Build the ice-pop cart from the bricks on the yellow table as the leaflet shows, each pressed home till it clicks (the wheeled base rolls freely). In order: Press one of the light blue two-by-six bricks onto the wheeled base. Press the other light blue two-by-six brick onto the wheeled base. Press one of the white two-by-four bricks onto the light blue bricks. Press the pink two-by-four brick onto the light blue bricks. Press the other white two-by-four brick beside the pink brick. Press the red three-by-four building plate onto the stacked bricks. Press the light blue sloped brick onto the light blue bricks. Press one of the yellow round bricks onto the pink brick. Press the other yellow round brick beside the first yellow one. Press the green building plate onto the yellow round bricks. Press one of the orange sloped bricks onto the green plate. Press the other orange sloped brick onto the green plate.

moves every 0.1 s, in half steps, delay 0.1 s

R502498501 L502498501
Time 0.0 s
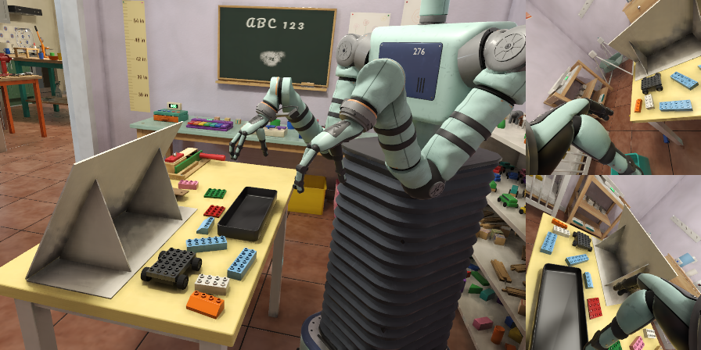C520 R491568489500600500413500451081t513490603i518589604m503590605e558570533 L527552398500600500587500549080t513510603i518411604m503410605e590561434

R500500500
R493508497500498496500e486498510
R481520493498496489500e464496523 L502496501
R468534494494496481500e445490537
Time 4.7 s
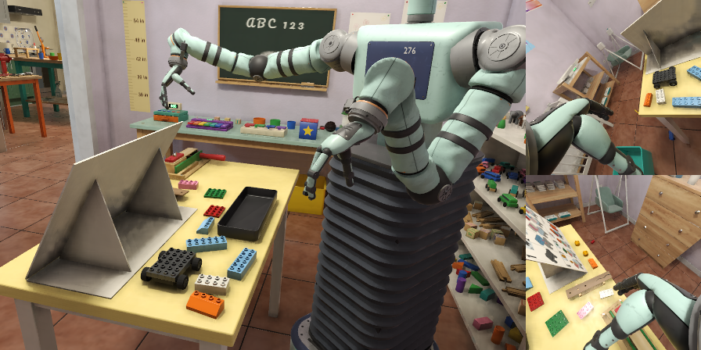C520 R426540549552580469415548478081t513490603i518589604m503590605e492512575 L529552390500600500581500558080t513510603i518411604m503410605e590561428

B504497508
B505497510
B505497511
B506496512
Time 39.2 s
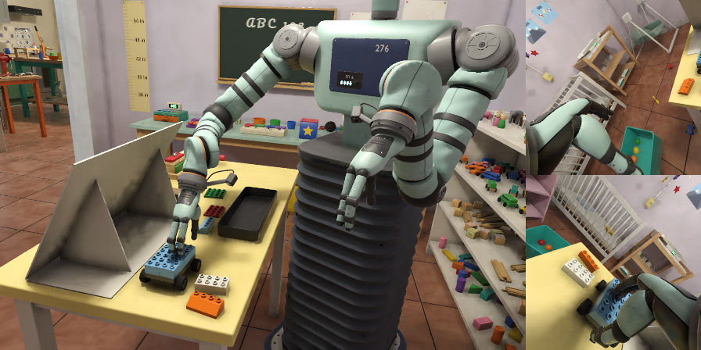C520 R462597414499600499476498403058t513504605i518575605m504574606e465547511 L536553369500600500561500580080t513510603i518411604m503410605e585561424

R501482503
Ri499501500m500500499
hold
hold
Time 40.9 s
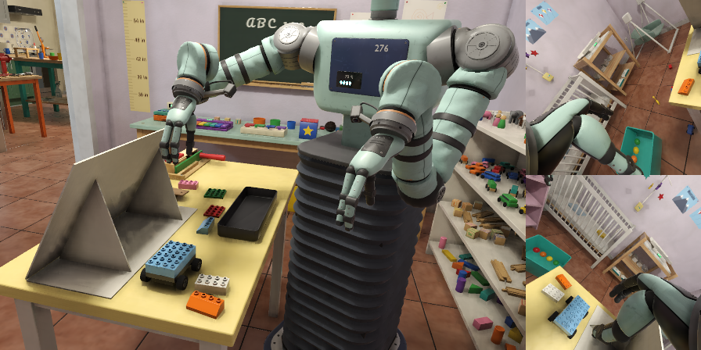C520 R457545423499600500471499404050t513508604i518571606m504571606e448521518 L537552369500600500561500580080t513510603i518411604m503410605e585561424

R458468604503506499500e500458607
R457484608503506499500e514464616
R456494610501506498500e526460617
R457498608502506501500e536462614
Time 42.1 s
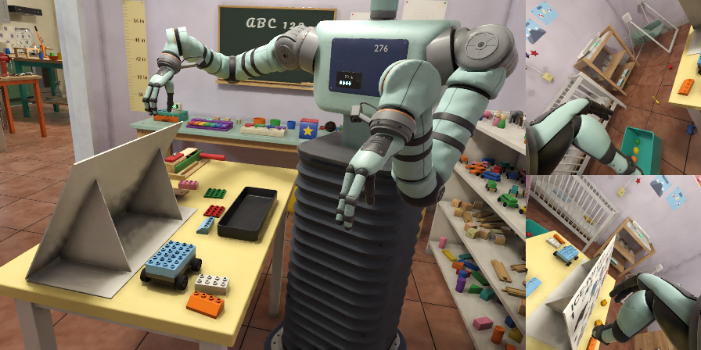C520 R427539494500600500458499409050t513508604i518571606m504571605e475517575 L536552370500600500561500580080t513510603i518411604m503410605e585561424

R456500610503506499500e536512522
R456508610503508499500
R458518606502508501500
R462538601
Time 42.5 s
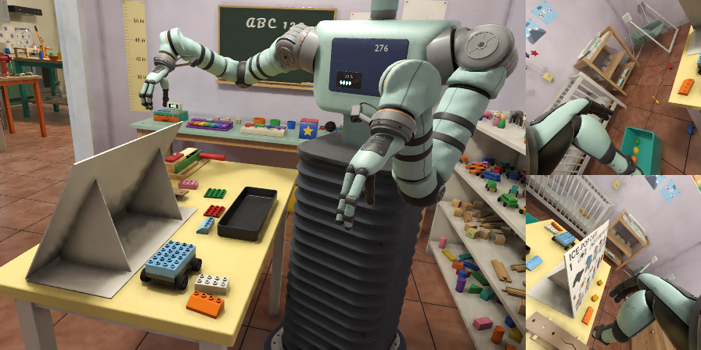C520 R417541517500600500454500411050t513508604i518571606m504571605e483520579 L536552370500600500561500580080t513510603i518411604m503410605e585561424

R467560588502506501500
R475584565502506501500
R486602544504506501500e519562477
R495610524504506501500e522568470
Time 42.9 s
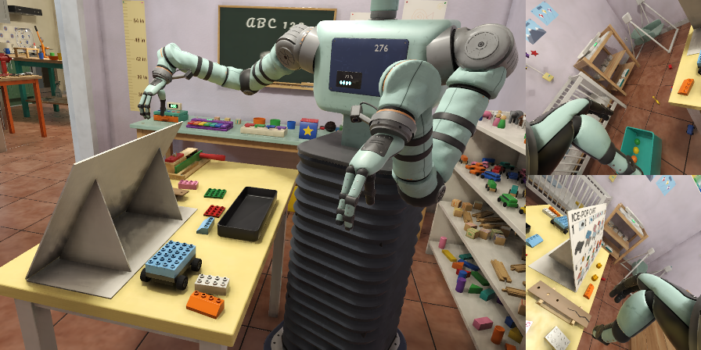C520 R410556534500600500451500413050t513508604i518571606m504571605e487530577 L536552370500600500561500580080t513510603i518411604m503410605e585561424

R500614511502506501500e522566465
R502614505
R506608502502504501500
R506594500
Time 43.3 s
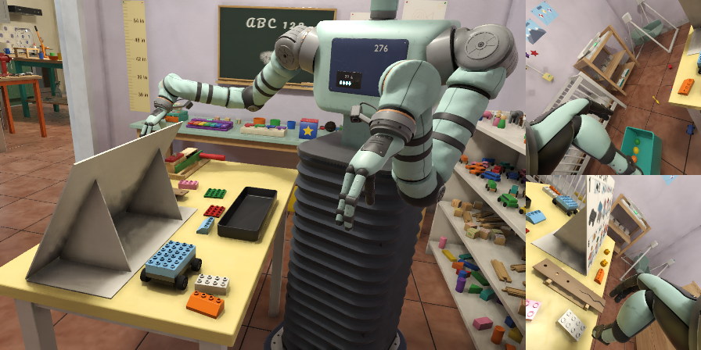C520 R410582536500600500449501414050t513508604i518571606m504571605e491543569 L537552370500600500561500580080t513510603i518411604m503410605e585561424

R504578500
R504560500
R504542501
R502522501
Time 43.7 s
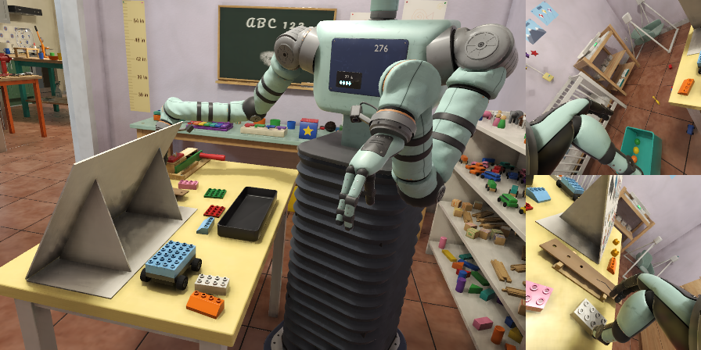C520 R410598536500600501448501415050t513508604i518571606m504571605e492548564 L536552370500600500561500580080t513510603i518411604m503410605e585561424

hold
hold
hold
R503502499499502502500t500503500i500496500m500497500
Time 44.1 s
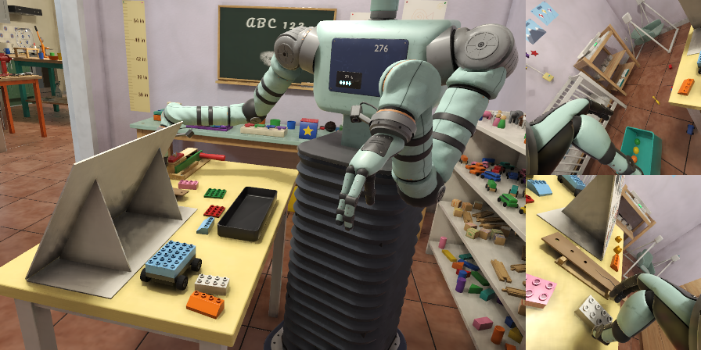C520 R410600536500600501448501415050t513508604i518571606m504571605e492549563 L537552370500600500561500580080t513510603i518411604m503410605e585561424

R503510497497502501500t500509500
R503518497t500503500i500499500m500498500
R503524499t500504500i500497500m500498500
R502522501t500498500i500499500e498514482
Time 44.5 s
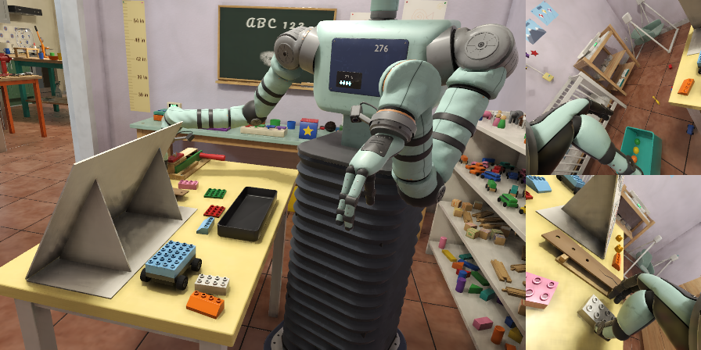C520 R410605535500600500447500415042t513513604i518568606m504568606e492550561 L536552370500600500561500580080t513510603i518411604m503410605e585561424

R502520501e500512483
R503514499
R502506501
R502500501
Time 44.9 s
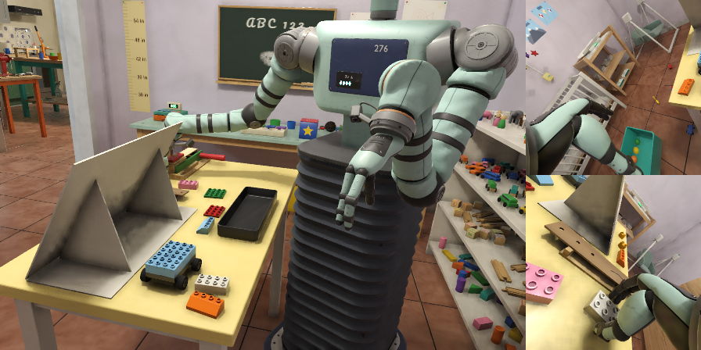C520 R410609535500600500447500415042t513512604i518567606m504567606e492552559 L536552370500600500561500580080t513510603i518411604m503410605e585561424

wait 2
Rt500503500i500497500m500497500
Rt500505500i500495500m500495500
Ri500495500m500495500
Rt500504500i500494500m500495500
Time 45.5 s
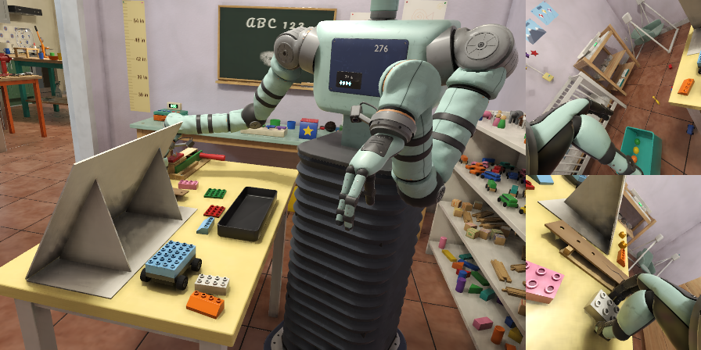C520 R410609535500600500447500415035t513515604i518563606m504563606e492552559 L536552370500600500561500580080t513510603i518411604m503410605e585561424

Rt500504500i500493500m500494500
Rt500504500i500494500m500494500
Rt500499500i500498500m500494500
Rt500505499i500495499m500498499
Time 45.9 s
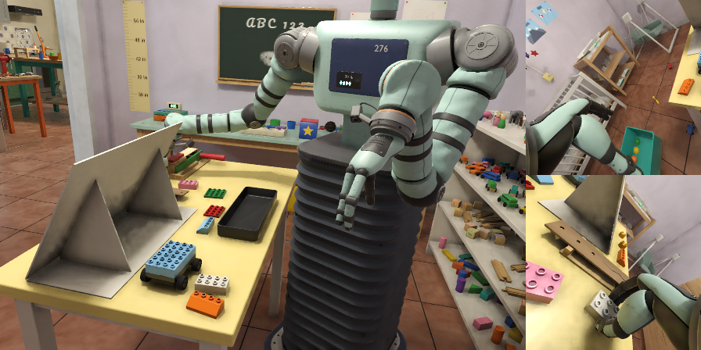C520 R410609535500600500447500415029t513516605i518558606m504558606e492552559 L536552370500600500561500580080t513510603i518411604m503410605e585561424

Rt501516497i500489497m500496498
Rt502527492i499483494m500494497
Rt503529490i499482493m500492496
Rt503529490i499480493m500490497
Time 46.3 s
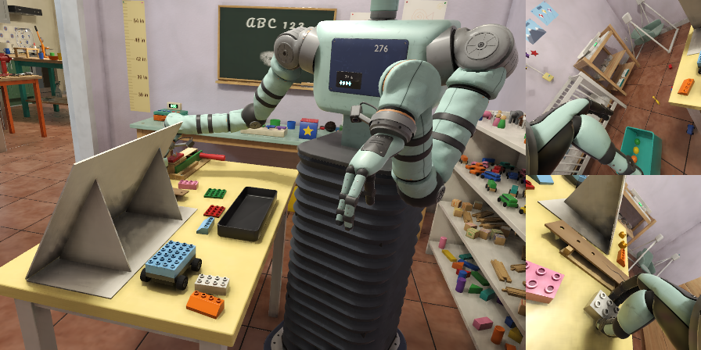C520 R410609535500600500447500415026t513518604i518556605m504557605e492552559 L536552370500600500561500580080t513510603i518411604m503410605e585561424

R504492500
R506472500m500490497
R513448501
R539432498500498500500
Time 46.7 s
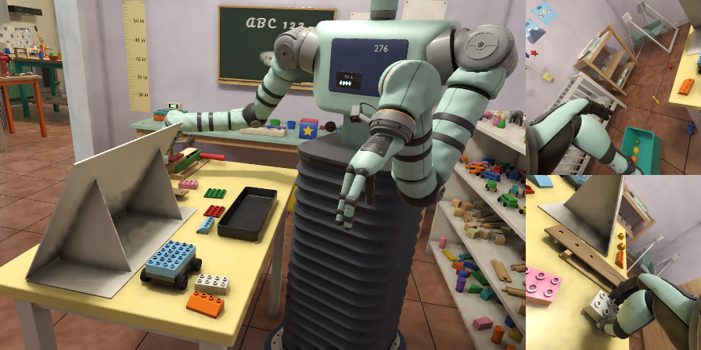C520 R411603535499600500447500415026t513519604i518556606m503557605e493551562 L536552370500600500561500580080t513510603i518411604m503410605e585561424

R569424494498494499500
R586422488498492499500
R594424482498490499500e568476545
R597426481498488499500e565472542
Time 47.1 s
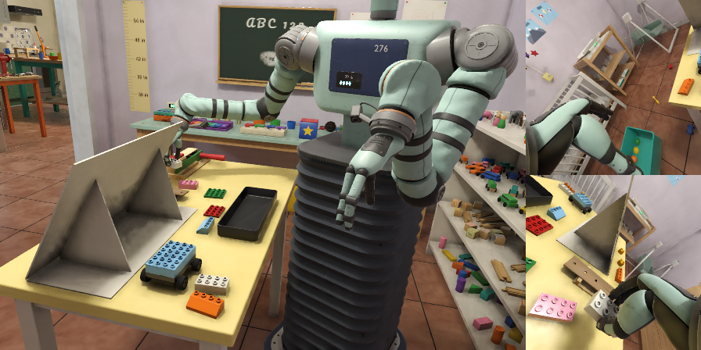C520 R428587533499600501451500413026t513519604i518556606m503557605e508546573 L537552370500600500560500580080t513510603i518411604m503410605e585561424

R596424479498488499500e561464542
R595426474499486497500e553460540
R594426467497486497500e545458534
R585432451497486497500e529466526
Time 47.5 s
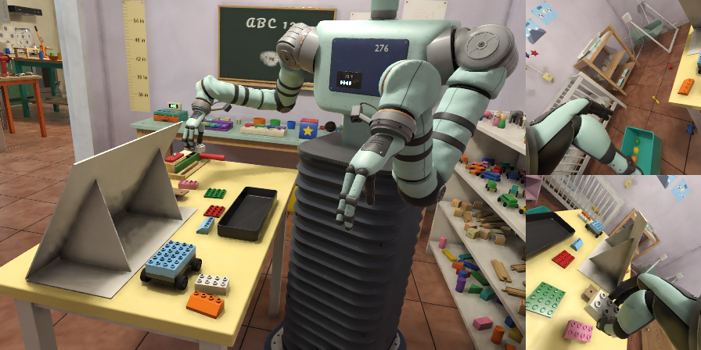C520 R449571527499600500460500409026t513519604i518556606m503557605e520537582 L537552370500600500561500580080t513510603i518411604m503410605e585561424

R576442430499484497500e502476518
R559458407499486497500e466492504
R539474391498488499500e434510488
R519488383498488499500e407524469
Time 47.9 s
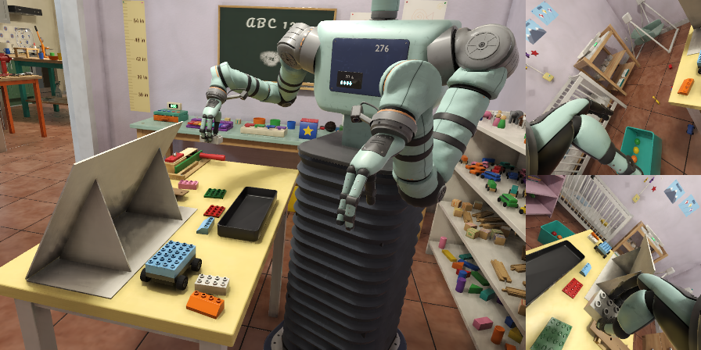C520 R462562508499600500469500405026t513519604i518556606m503557605e514535583 L537552370500600500560500580080t513510603i518411604m503410605e585561424

R503498379496490499500e391534448
R498502377496494499500e389536432
R496506376498496499500e395536417
R495506378e408536405
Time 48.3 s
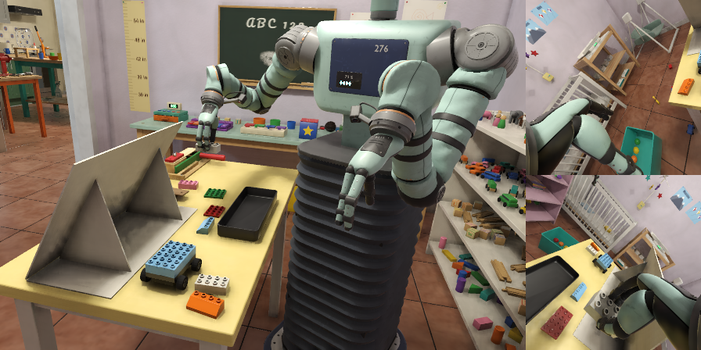C520 R461563481500600500474500403026t513519604i518556606m503557605e490543568 L536552370500600500561500580080t513510603i518411604m503410605e585561424

R495506378e421536393
R495506378e434534387
R494506380e449530382
R494506380e465526380
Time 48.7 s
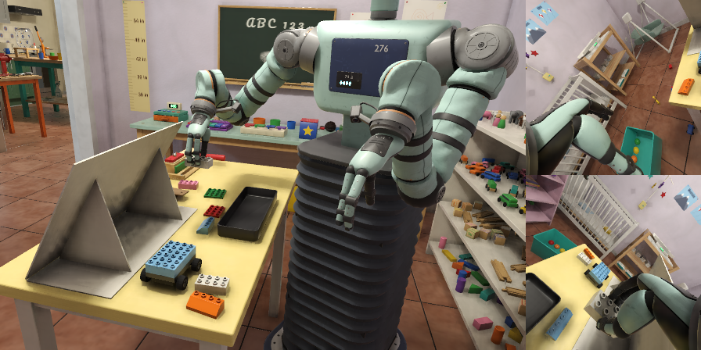C520 R460566455500600500474500403026t513519604i518556606m503557605e475550544 L536552370500600500561500580080t513510603i518411604m503410605e585561424

R495508378e476522377
R497516379e489518382
R497526383e501514391
R497544396
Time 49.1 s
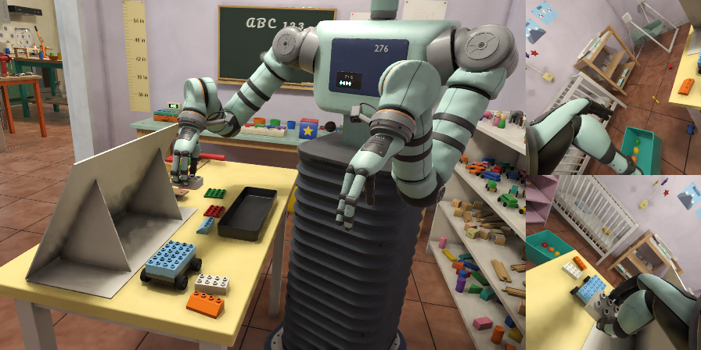C520 R458570428500600500474500403026t513518604i518556606m503557605e472554519 L536552369500600500560500580080t513510603i518411604m503410605e585561424

R498562416
R500570442
R502570467
R501560485
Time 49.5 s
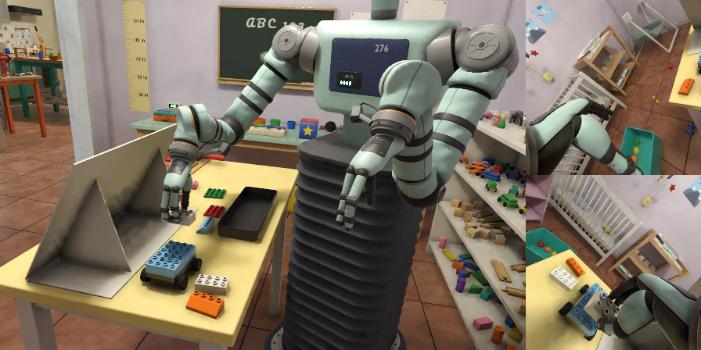C520 R458585415500600500474500403026t513518604i519556606m503557605e476556508 L537552369500600500561500580080t513510603i518411604m503410605e585561424

R502544494
R503522499
R502504501
hold
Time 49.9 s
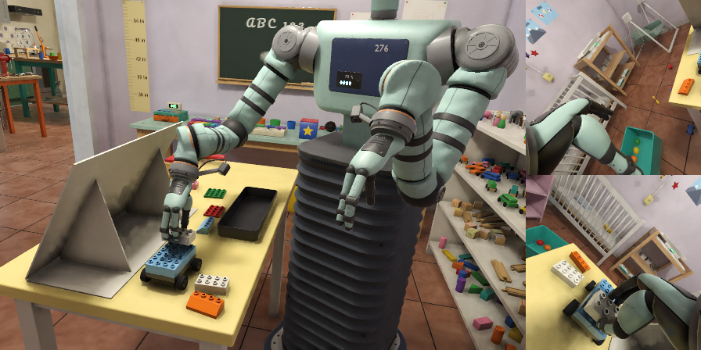C520 R458592414500600499474499403026t513518604i519556606m503557605e477557508 L537552369500600500561500580080t513510603i518411604m503410605e585561424

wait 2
R503498499502502501500
R503504499
R502510501
R502510501
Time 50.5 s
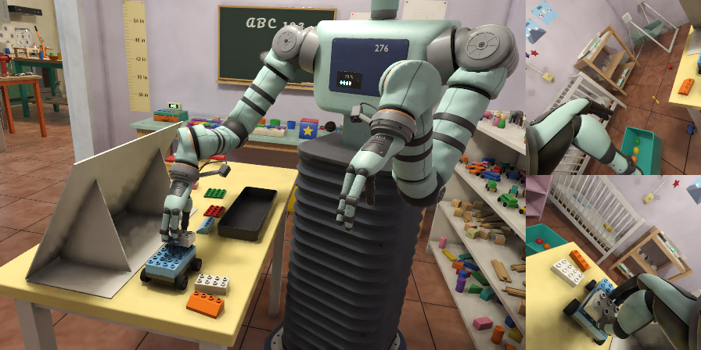C520 R458593414500600500473500404026t513518604i519556606m503557605e478558508 L537552369500600500561500580080t513510603i518411604m503410605e585561424

R502506501t504529490m501490496
hold
hold
hold
hold
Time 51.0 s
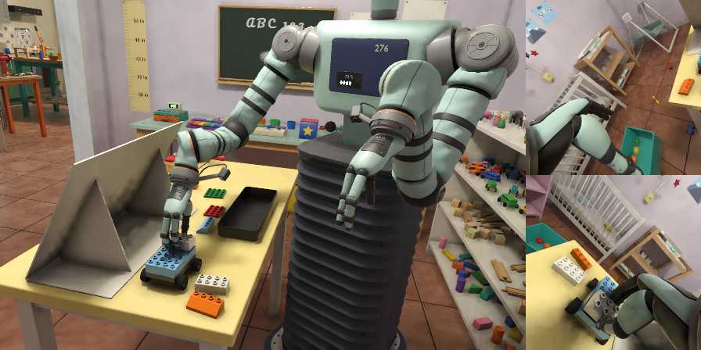C520 R458595414500600500473500404026t513518604i519556606m504557605e478558508 L537552369500600500561500580080t513510603i518411604m503410605e585561424

hold
R504498501
R504500501
R502500501
R502500501
R502504501
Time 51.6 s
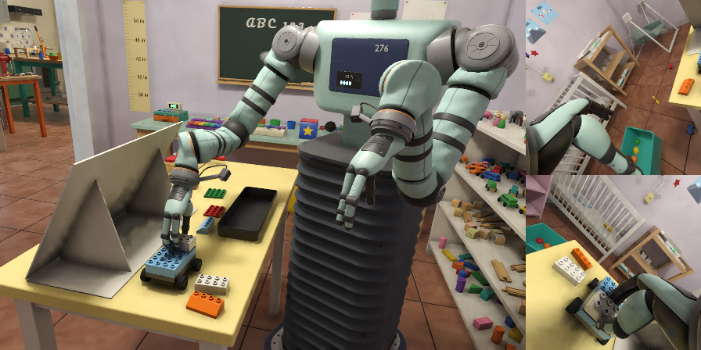C520 R458595414500600500473500404026t513518604i519556606m504557605e478558508 L537552370500600500561500580080t513510603i518411604m503410605e585561424

R502506501
hold
hold
hold
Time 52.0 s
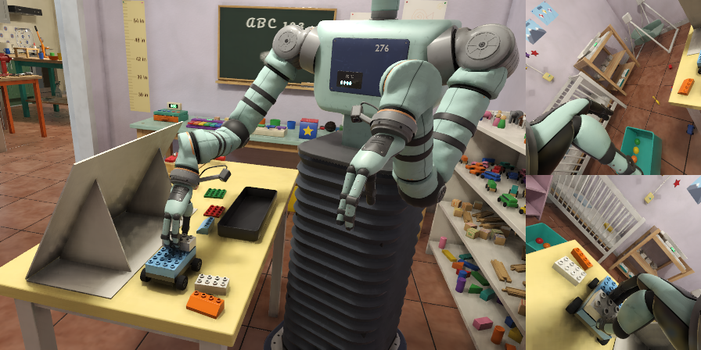C520 R458595414499600500473500404026t513518604i519556606m504557605e478558508 L537552370500600500561500580080t513510603i518411604m503410605e585561424

R501510503t504533487i498477491m500489496
R501516503t505536484i498475489m500488495
R503520503t505537484
R501524503t504536484m500487495
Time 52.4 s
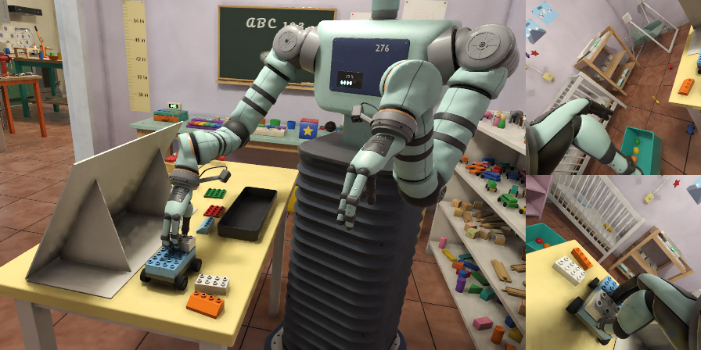C520 R458596414499600499473499404025t513519604i518556605m504557605e479558508 L537552370500600500561500580080t513510603i518411604m503410605e585561424

R501526503
R503526503
hold
hold
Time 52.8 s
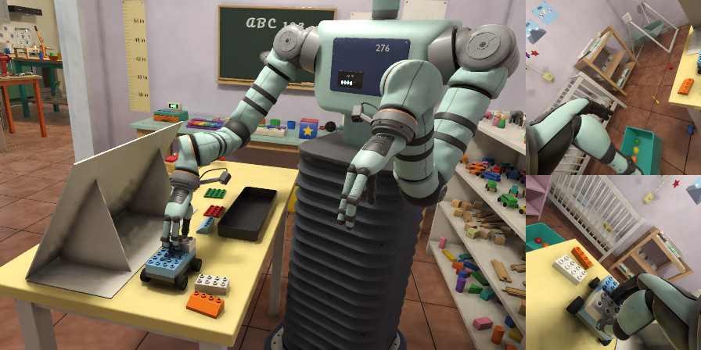C520 R458597414499600499473499404025t512518604i518555605m504556604e479558508 L537552370500600500561500580080t513510603i518411604m503410605e585561424

R501524503
R501522503t503529490i499482493m500491497
R503512503t501510498i499494498m500497499
R502500505t500499500i500501500m500501500
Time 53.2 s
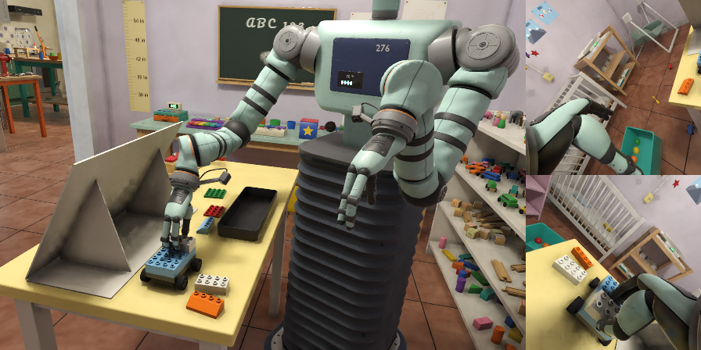C520 R458597414499600499473499404026t512517604i518555605m503556604e479558508 L537552370500600500561500580080t513510603i518411604m503410605e585561424

R501498503t500499500i500502500
Rt500499500i500502500m500502500
Rt500499500i500503501m500503500
R503494503t500496500i500507501m500506501
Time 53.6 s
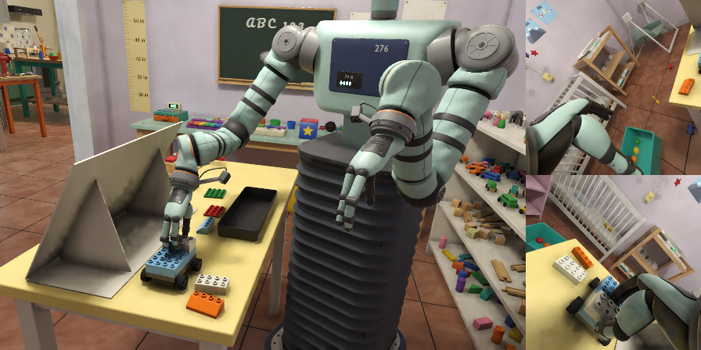C520 R458596414500600500473500404030t512514604i518556604m503558604e479558508 L537552369500600500560500580080t513510603i518411604m503410605e585561424

R502474505t500493500i500513501m500510501
R505452510500498500500t500496500i500512500m500508501
R520446538500490500500i500506500
R538454570500482500500t500501500
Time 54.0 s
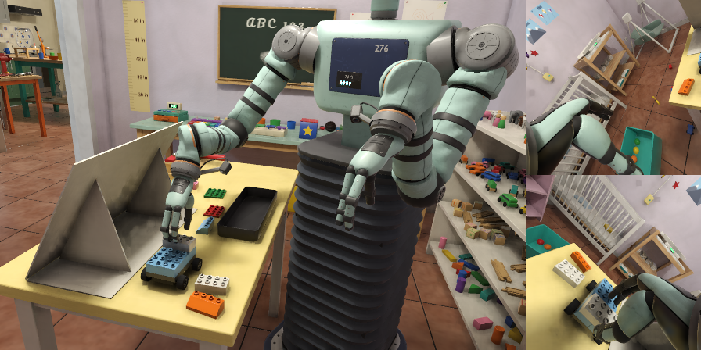C520 R460589417499600500476500403046t512509604i518568605m503567605e477557512 L536552369500600500561500580080t513510603i518411604m503410605e585561424

R547474591500476500500
R552492599501470498500e506496596
R554502600501464498500e509488600
R552508599501460498500e507478599
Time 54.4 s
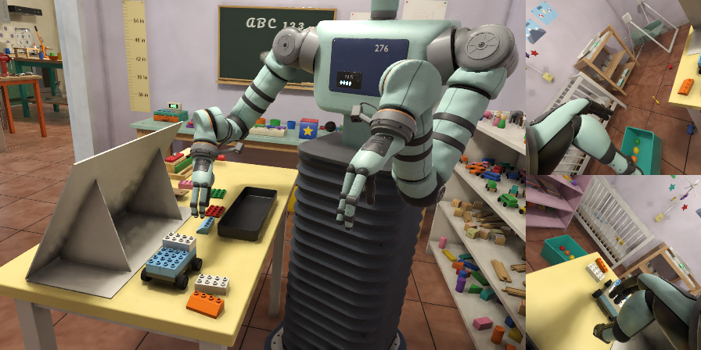C520 R471586438499600499498499400045t512510604i518568605m503567605e478556533 L537552370500600500561500580080t513510603i518411604m503410605e585561424

R552512599501456498500e504468596
R552512599501454498500e504460591
R546510599500452500500e503452587
R537510600500450500500e502446580
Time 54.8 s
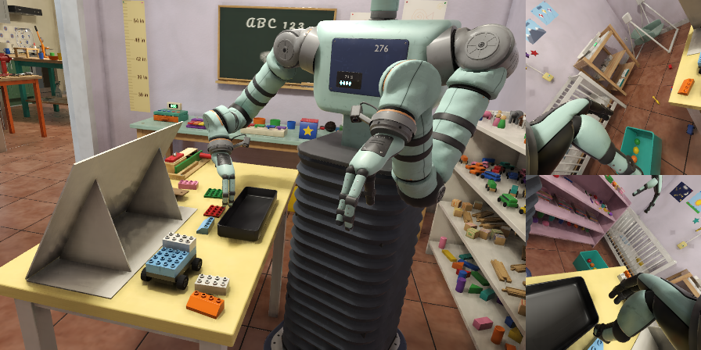C520 R481588460499600498532499405045t512510604i518568605m503567605e480548554 L536552370500600500561500580080t513510603i518411604m503410605e585561424

R523512603503450499500e498440572
R508514604503450499500
R489514601501450498500
R471514598501450498500e490440539
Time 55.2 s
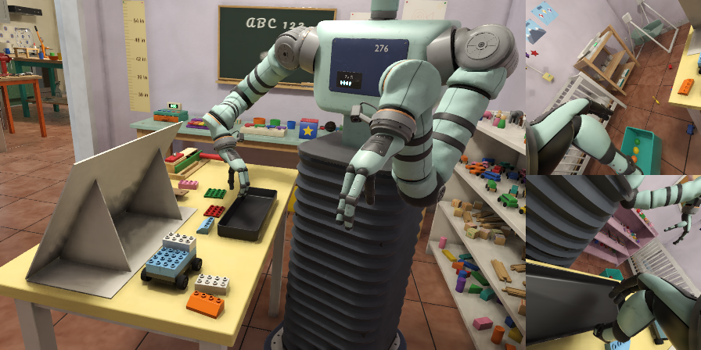C520 R483592482500600498565499424045t512510604i518568605m503567605e479534569 L537552370500600500561500580080t513510603i518411604m503410605e585561424

R452512593500450500500e487452523
R439512586500450500500e479460509
R429512580502452501500e473468498
R423510578502454501500
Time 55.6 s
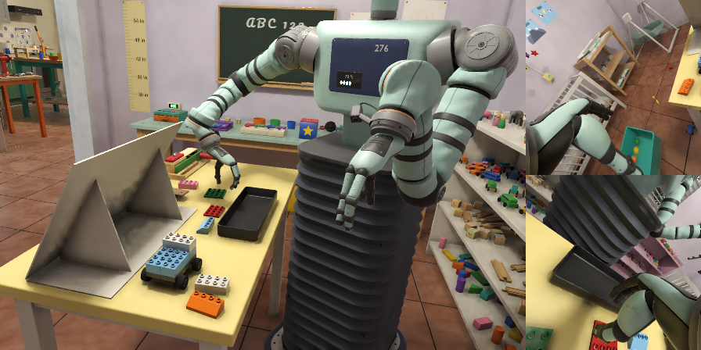C520 R470595502501600498588498453045t512510604i518568605m503567605e476525572 L537552370500600500561500580080t513510603i518411604m503410605e585561424

R421510577502458501500
R420510576501460503500
R422510575501466503500
R426510570502472501500
